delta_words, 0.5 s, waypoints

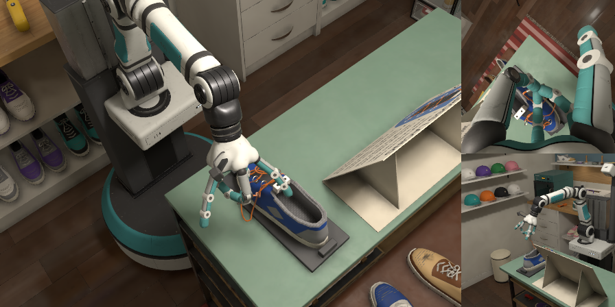R -53 905 520, 13 86 -50, -38 51 78, 2, tips 0 -7 132, 94 -30 143, 5 5 131, -7 9 135, -93 -30 143. Base. Camera 1114, -7 81 58, 100 8 0

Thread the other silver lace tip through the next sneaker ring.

R right 31 up 4 near 7 ccw 4 tipleft 1 close 2t500502498i500500500m499500499r505496496l500500500 B500500500
